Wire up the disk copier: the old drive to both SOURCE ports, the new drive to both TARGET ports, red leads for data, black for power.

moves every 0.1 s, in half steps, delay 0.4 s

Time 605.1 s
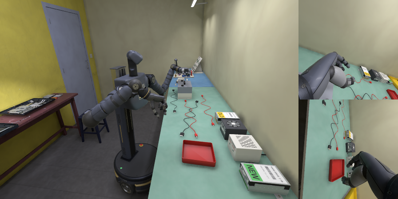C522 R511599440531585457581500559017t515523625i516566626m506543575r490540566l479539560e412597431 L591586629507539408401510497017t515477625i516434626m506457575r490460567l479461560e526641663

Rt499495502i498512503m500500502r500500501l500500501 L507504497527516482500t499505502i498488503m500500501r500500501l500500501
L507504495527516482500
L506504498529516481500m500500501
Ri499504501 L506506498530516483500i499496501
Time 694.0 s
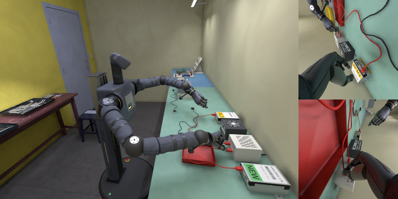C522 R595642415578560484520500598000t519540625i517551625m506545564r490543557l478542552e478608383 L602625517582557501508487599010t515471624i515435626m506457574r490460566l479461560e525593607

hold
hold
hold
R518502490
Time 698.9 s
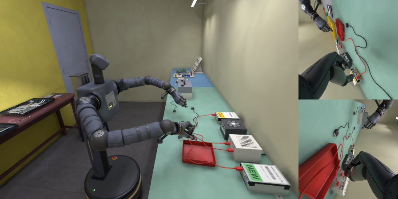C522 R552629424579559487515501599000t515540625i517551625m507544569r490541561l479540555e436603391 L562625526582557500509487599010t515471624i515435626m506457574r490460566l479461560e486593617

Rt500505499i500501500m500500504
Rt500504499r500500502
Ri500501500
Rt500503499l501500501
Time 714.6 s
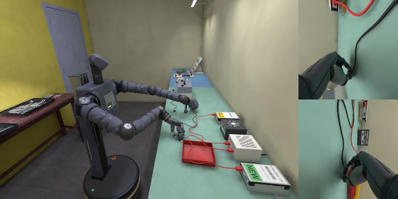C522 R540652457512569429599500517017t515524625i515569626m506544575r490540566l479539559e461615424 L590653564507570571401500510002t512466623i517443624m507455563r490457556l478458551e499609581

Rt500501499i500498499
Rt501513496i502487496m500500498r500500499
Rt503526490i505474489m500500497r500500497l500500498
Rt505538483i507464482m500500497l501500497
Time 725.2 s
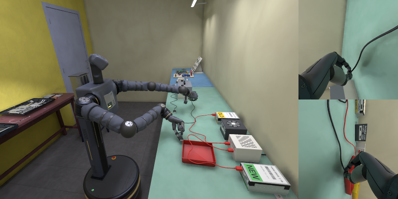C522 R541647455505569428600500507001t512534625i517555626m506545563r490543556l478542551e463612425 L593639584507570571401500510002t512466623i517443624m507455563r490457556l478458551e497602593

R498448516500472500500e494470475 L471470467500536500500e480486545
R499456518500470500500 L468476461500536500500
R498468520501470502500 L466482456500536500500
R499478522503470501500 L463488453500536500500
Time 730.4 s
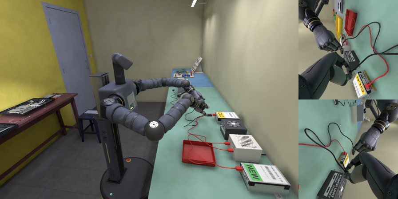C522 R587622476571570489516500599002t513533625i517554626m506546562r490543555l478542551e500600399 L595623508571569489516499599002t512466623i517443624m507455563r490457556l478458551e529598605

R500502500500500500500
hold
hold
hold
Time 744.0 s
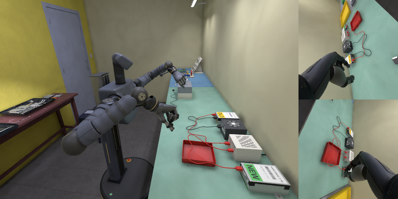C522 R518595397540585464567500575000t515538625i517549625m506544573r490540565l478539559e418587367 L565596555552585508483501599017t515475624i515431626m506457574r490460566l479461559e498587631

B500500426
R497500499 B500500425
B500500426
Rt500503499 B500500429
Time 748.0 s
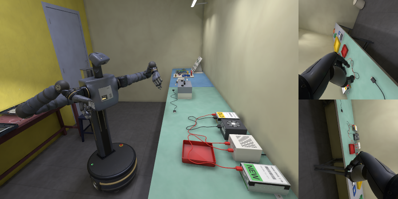C522 R414595438523585452590500544000t514538625i518549625m506544572r490540565l479540558e315587446 L516596567551585488521500598017t515475624i515431626m506457574r490460566l479461559e479587668

B500500581
B500500580
B500500577
Ri500501500r500500499 B500500574
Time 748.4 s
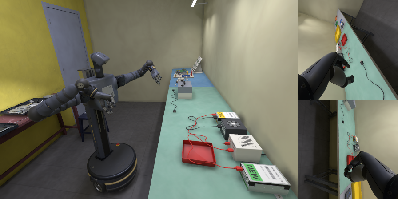C522 R444595450534585459578500563000t514538625i518549625m506544572r490540565l479540558e346587435 L514596599553585500499501600017t515475624i515431626m506457574r490460566l479461559e455587689

Rt500504499m500500499 B500500569
B500500563
B500500555
R499500498 B500500548
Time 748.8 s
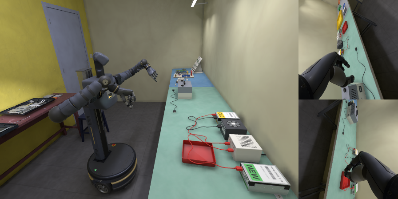C522 R468595468541585466563500578000t514538625i518549625m506544572r490540565l479540558e371587432 L505596628551585511478501598017t515475624i515431626m506457574r490460566l479461559e432587702

Ri500502500 B500500539
L501500497 B500500529
R499500498t500503499 B500500518
R498500496 B500500508
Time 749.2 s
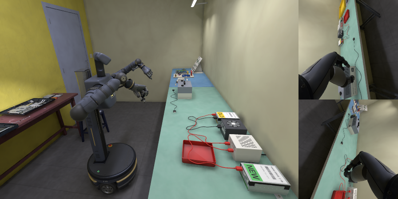C522 R487595487547585475546500589000t514538625i518549625m506544572r490540564l479539558e399587434 L492596652548585521459501591017t515475624i515431626m506457574r490460566l479461559e406587710

L501498497
hold
hold
Rl500500499
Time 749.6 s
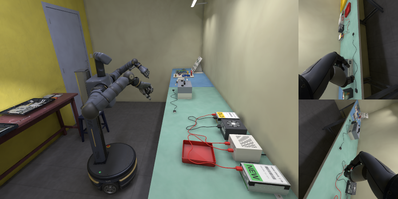C522 R494595498549585480538500593000t514538625i518549625m506544572r490540564l479539558e412587437 L484596663546585525451501587017t515475624i515431626m506457574r490460566l479461559e393587713

hold
hold
hold
hold
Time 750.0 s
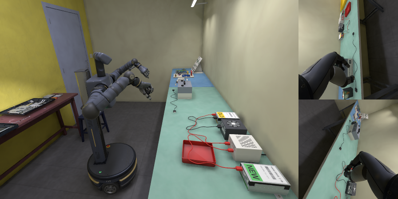C522 R494595498549585480538500593000t514538625i518549625m506544572r490540564l479540557e411587437 L484595663546585525451501587017t515475624i515431626m506457574r490460566l479461559e394587713

hold
hold
hold
hold
hold
hold
Rt500504499
hold
hold
hold
hold
hold
hold
hold
hold
Rt500503499
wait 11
R511510515497508499500
R525522533497516499500t500500499i500505501
R541534550497526497500t500492500i499514502m500500501r500500501l500500501
R550542561494532496500t500485500i498521501m500500503r500500502l500500502
R552546567494536496500t500486500i497522501
R553548569494536496500i498512498
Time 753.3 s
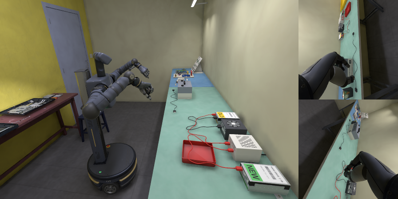C522 R495595499549584478540501592000t514538624i518549625m506544572r490540564l479540557e413587437 L484595662546585525451501587017t515475624i515431626m506457574r490460566l479461559e394587713

R556548570493536494500t501497500r500500501
R556548570493538494500t501500500
R556548570494538496500
R556548570494536496500t500501500e590512599
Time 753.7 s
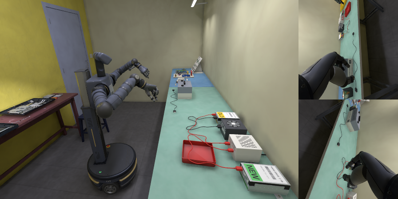C522 R505604511544582465559503581014t514526624i516566627m506543574r490540565l479539559e432590444 L484595663546585526451501587017t515475624i515431626m506457574r490460566l479461559e394587713

R558548569491536495500t500501500e581510603 Le500500500
R557548567491536495500
R557548567493538494500
R557548567493538494500
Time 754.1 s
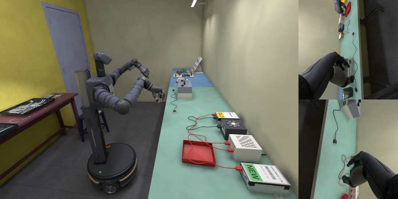C522 R516614525534580450579504561019t515523624i515571626m506544574r490540566l479539559e455594461 L484595663546585526451501587017t515475624i515431626m506457574r490460566l479461559e394587713

R554548566494536496500
R553546562494534496500
R550542557494532496500
R545538550494530496500t500501500
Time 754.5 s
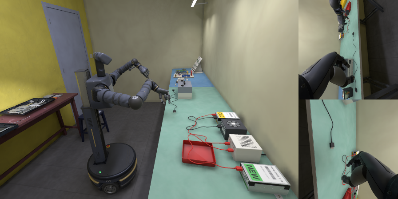C522 R528624539521576438593504537018t515524624i515571626m506544574r490540566l479539559e471597484 L484595663546585526451501587017t515475624i515431626m506457574r490460566l479461559e394587713

R540534542494528496500
R532530534497526497500
R524522527497520497500
R519516518497514497500
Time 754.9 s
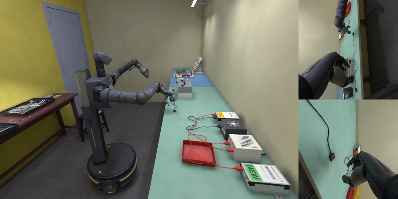C522 R539634552506572431599503511018t515524624i515571626m506544574r490540566l479539559e478600510 L484595663546585526451501587017t515475624i515431626m506457574r490460566l479461559e394587713

R510508509499508498500
hold
hold
hold
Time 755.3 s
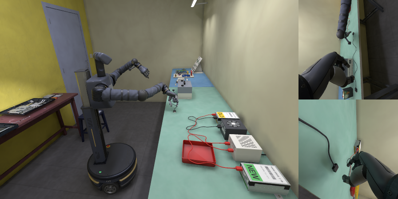C522 R546640560493570429600501492017t515525624i515571626m506544574r490540566l479539559e476602532 L484595663546585526451501587017t515475624i515431626m506457574r490460566l479461559e394587713

hold
R498518501
R498536501
R500542500
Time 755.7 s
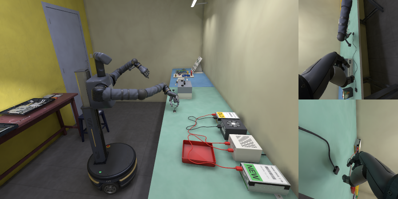C522 R547641562491569429599500488017t515525624i515571626m506544574r490540566l479539559e475602537 L484595663546585525451501587017t515475624i515431626m506457574r490460566l479461559e394587713

R500538500498498501500
R498532501
R498524501500500500500
hold
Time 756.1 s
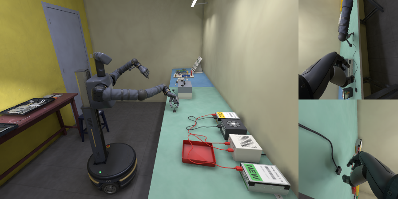C522 R547645562491570429599500488017t515525624i515571626m506544574r490540566l479539559e475604538 L484595663546585525451501587017t515475624i515431626m506457574r490460566l479461559e394587713

hold
hold
hold
R500500500t500503500i500497500
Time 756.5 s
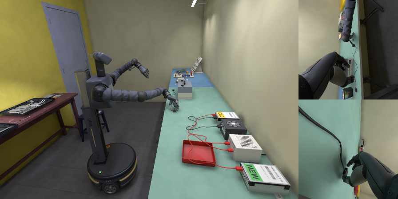C522 R547652562492569428599500489017t515525624i515571626m506544574r490540566l479539559e474607539 L484595663546585525451501587017t515475624i515431626m506457574r490460566l479461559e394587713

Rt500504500
Rt500504500i500496500
Rt500504500i500496500
Rt500503500
Rt500503500i500496500
Rt500503500i500496500
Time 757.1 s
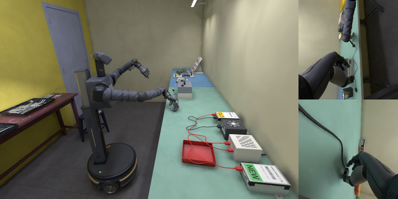C522 R547653562492569428599500489014t515527624i515569626m506544574r490540566l479539559e474607539 L484595663546585525451501587017t515475624i515431626m506457574r490460566l479461559e394587713

Rt500504500i500495500
Ri500495500
Rt499504500i500494500
Rt500504500i501494500
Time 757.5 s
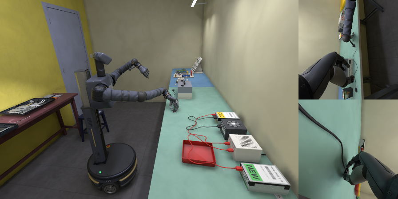C522 R547653562492569428599500489008t515531624i516565626m506544574r490540566l479539559e474607539 L484595663546585525451501587017t515475624i515431626m506457574r490460566l479461559e394587713

Rt500504500i501494500
Rt500502499i501495498
Rt500506497i501491496m500500497r500500498l500500499
Rt501508497i502490496r500500497l500500497
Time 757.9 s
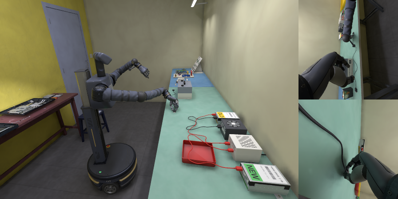C522 R547653562492569428599500489001t515535624i516559626m506544574r490540566l479539559e474607539 L484595663546585525451501587017t515475624i515431626m506457574r490460566l479461559e394587713

Rt501508497i501492497m500500497l501500497
Rt501506498i501495498m500500497r500500497
Rm500500497r500500497l500500498
Rt501506499i501495499m500500497
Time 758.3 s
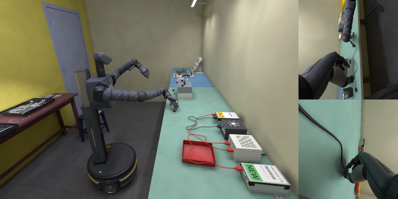C522 R547652562492569428599500489001t515534625i516557626m506544574r490540566l479540559e474607539 L484595663546585525451501587017t515475624i515431626m506457574r490460566l479461559e394587713

Rr499501498l500501499
hold
hold
hold
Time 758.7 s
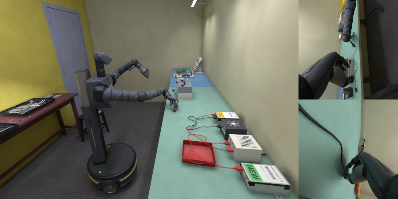C522 R547653562492569428599500489002t515533624i516557625m506544569r491540561l479540555e474607539 L484595663546585525451501587017t515475624i515431626m506457574r490460566l479461559e394587713

R502502499t501509497i501491497 L512504486502494499500
R502500499t501515495i502486494m500500499r500501499l500500499 L526508469504488498500
R501486497t502518494i503483493m500500497r500501498l500501498 L538512456504482498500
R499466494r500501497e507478482 L545512448506476498500
R494456475500498500500m500500497l500501498e516474450 L546512445507474495500
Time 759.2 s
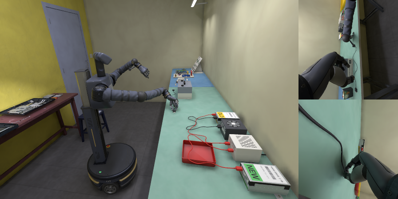C522 R547652562492569428599500489001t515534625i516557626m506544568r490541560l479541555e474607539 L484595663546585525451501587017t515475624i515431626m506457574r490460566l479461559e394587713

R486454452500496500500m500501498r500501498l500500498 L546514444507476495500
R481462430500494500500t503519493i501481492m500501498 L547514443507476495500
R479468420501492502500t503523491i502478490r500501499 L549514442507474495500
R479472415501492502500t504527489i504475488 L548516445505476496500
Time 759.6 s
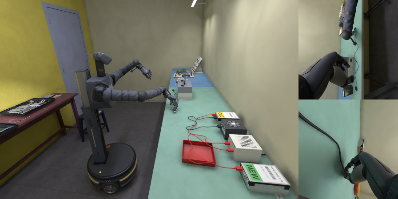C522 R547649561492569428599500489001t514534625i518557626m506544566r490542558l478541553e475605538 L492598655543584534440499580017t515475624i515431626m506457574r490460566l479461559e407587711

R479474415500492500500t505530486i506471485 L548516449505476496500
R479478415500490500500t505533484i506469482 L548520454507476495500
R479482415501490502500t506536482i507466480e477490399 L549524457507478497500
R480486413501488502500t506533484i506468482e472486403 L551528461506480498500
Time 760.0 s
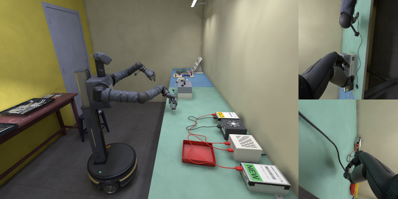C522 R543640546496569428600500495001t514534625i516557626m507545563r490543556l478541551e477602511 L503601642537580547424497565017t515475624i515431626m506457574r490460566l479461559e433586700

R482488412498488501500t505525489i504476488m500501499r500501499l500501499 L551530465505480496500
R481490415498486501500t504517494i502483493 L548532471505482496500
R481490415500484500500 L547532473505484496500e538502451
R482492412500486500500 L545534479505484496500e534506453
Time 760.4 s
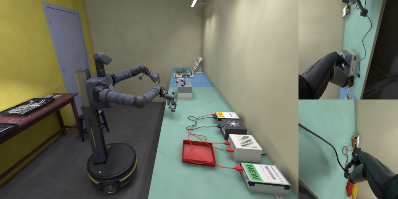C522 R539636530501570428600500501001t512535624i517557626m507545563r490543556l478541551e474601494 L512605633531578555415497553017t515475624i515431626m506457574r490460566l479461559e446586690

R482492412500486500500 L544532481503484497500e531514454
R482492412501484502500 L542536486504486498500e526514459
R482494412501484502500 L543536488504488498500
R483492414500486500500 L543534488503488497500
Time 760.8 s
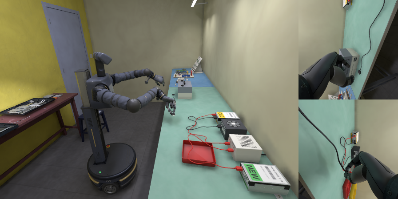C522 R535634511509569428599500512002t513534624i516556626m507546562r490544555l478542550e465599474 L523612627524575562408497540017t515475624i515431626m506457574r490460566l479461559e456588679

R483492418500486500500 L542534486503488497500
R484492433500488500500 L541536489503488497500
R490496452500492500500 L543536488503488497500
R494498476 L543536488503488497500
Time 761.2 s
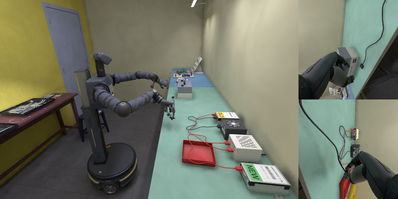C522 R532632492517569430597501524002t513534624i516556626m507546562r490544555l478542550e450597456 L533620623518573566404497529017t515475624i515431626m506457574r490460566l479461559e462590669

L541536489504488498500
R500500500500500500500 L535530491502490499500
L527522493501492497500
L514510496
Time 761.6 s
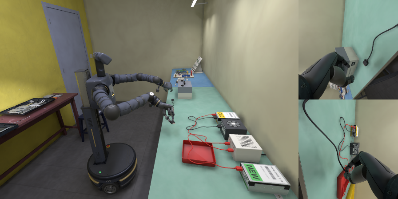C522 R529631477523569432595500532002t513534624i516556626m507546562r490544555l478542550e437596447 L542627621513571569402499520017t515475624i515431626m506457574r490460566l479461559e466594659

L504502498
hold
hold
L498520501500504500500
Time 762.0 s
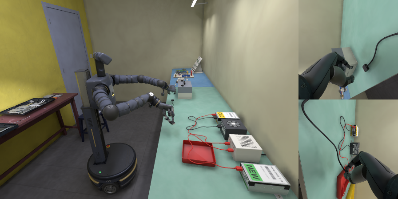C522 R529631476523569432594500533002t513534624i516556626m507546562r490544555l478542550e436596446 L549634619508570571401499511017t515475624i515431626m506457574r490460566l479461559e469597649

L496540502500508500500
L497552503500508500500e495518513
L497554503500508500500
L499550503500508500500
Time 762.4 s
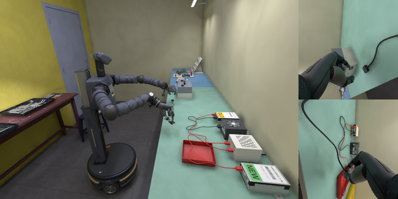C522 R529631476523569432595500533002t513534624i516556626m507546562r490544555l478542550e436596446 L550634619508569571401500511017t515475624i515431626m506457574r490460566l479461559e469597648

L498544501500508500500
L498534501
L498526501
L500514500
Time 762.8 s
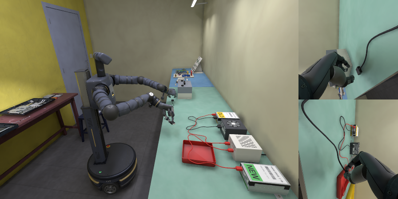C522 R529631476523569432595500533002t513534624i516556626m507546562r490544555l478542550e436595446 L550644619512569571401500517017t515475624i515431626m506457574r490460566l479461559e468601650

hold
hold
L500500500
Lt500497500i500505500
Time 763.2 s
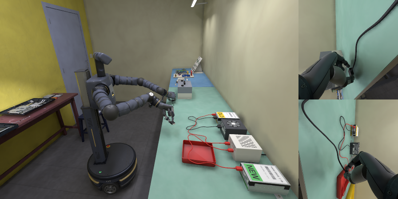C522 R529631476523569432595500533002t513534624i516556626m507546562r490544555l478542550e436595446 L549652619515569571402500520017t515475624i515431626m506457574r490460566l479461559e467606651

L502500499t500496500i500506500
Lt500496500i500506500
Lt500496500i500506500
Lt500498500i500504499
Lt500494498i501508497m500500498r500500498l500500499
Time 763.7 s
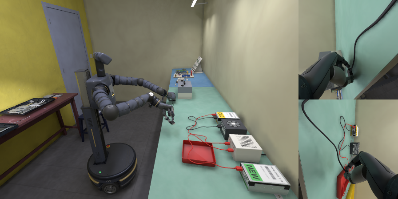C522 R529631476523569432595500533002t513534624i516556626m507546562r490544555l478542550e436595446 L550653619515569571402500521013t515473624i515434626m506457574r490460566l479461559e467606651

Lt500493499i501508498m500500497r500500497l500500497
Lm500500497
Lm500500497r500500497l500500497
Lm500500497r500500497
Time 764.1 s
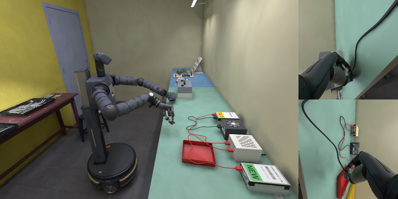C522 R529631476523569432595500533002t513534624i516556626m507546562r490544555l478542550e436595446 L550653619515569571402500521007t515470624i516440625m506456574r490460566l479461559e467606651

Lm500500497l500499498
Lt501497499m500500497r500499498l500499498
Lm500500497
Lr500499498
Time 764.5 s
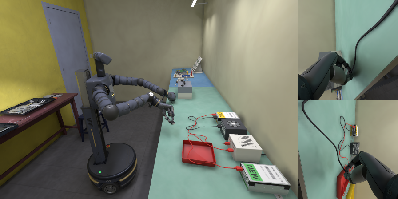C522 R529631476523569432595500533002t513534624i516556626m507546562r490544555l478542550e436595446 L550653619515569571402500521003t515467624i516443625m506456570r490460562l479461556e467606651

Lr500499499l500499499
Lt501494498i501505498
Lt501486495i502513495
R500496500 L498498501t503477491i504521490m500499499r499499499
R500482500 L498484501t503476490i505522489m500499498r499499498l500500499
R500466500e499486498 L500466500i504522489
R498456501e502478499 L500452500m500500498r500499498l500500498
R498448501500498500500e499482498 L500446500
